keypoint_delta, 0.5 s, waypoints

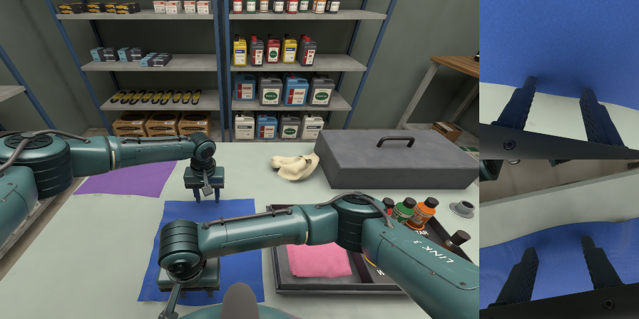R -94 516 161, -1 100 1, -100 -1 -3, 49. L -102 517 422, -1 100 1, -100 -1 -1, 49. Base. Head 0 40. Camera 546, 0 64 77, 100 0 0

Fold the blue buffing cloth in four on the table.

R501515500500500500500499500 L502515499499500500499500500 E500500
